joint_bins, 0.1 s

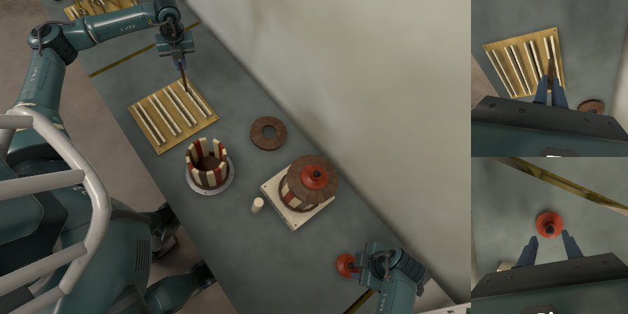R joints 95 46 -124 65 -72 65 -109, 548 -392 74, 0 0 -100, -84 -54 0, 47. L joints 76 67 -72 87 -96 95 84, 476 430 177, 0 0 -100, 91 -42 0, 9. Torso joints 340. Base. Camera 256 -169 871, 24 30 -93, 81 -58 2

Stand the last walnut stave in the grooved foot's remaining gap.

128 128 128 128 128 128 128 109 128 125 128 137 129 130 111 1 128 128 128 128
